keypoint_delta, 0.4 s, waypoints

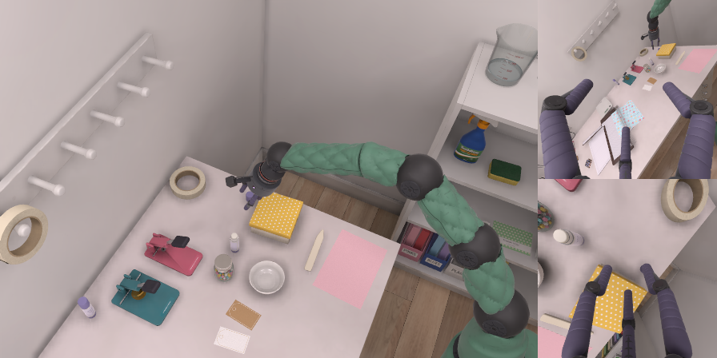R -20 1233 810, -33 94 11, -67 -31 67, 50. L 221 859 89, -54 29 79, 84 14 52, 102. Camera 1353, 2 81 58, 100 -3 0

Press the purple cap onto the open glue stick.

R479532571560500515530520481 L500500500500500500500500500
